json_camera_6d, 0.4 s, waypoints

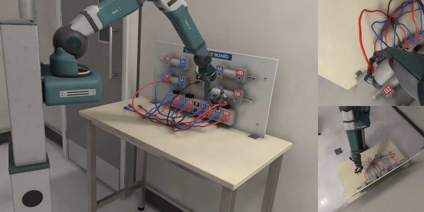R 290 -4 1311, 79 61 2, -42 51 75, 2, tips 18 34 106, 24 57 108, 6 45 63. Base. Camera 1396, 5 -95 -31
{"arm": {"position": [0.290, -0.004, 1.311], "rotation": [-0.449, 0.602, -0.660, -0.420, 0.510, 0.751], "gripper": 0.002, "thumb": [0.018, 0.034, 0.106], "index": [0.024, 0.057, 0.108], "middle": [0.006, 0.045, 0.063]}, "base": [0.000, 0.000, 0.000]}

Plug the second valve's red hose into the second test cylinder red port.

{"arm": {"position": [0.330, -0.021, 1.363], "rotation": [-0.257, 0.551, -0.794, -0.541, 0.599, 0.590], "gripper": 0.000, "thumb": [0.019, 0.046, 0.101], "index": [0.021, 0.045, 0.100], "middle": [0.006, 0.045, 0.063]}, "base": [0.000, 0.000, 0.000]}
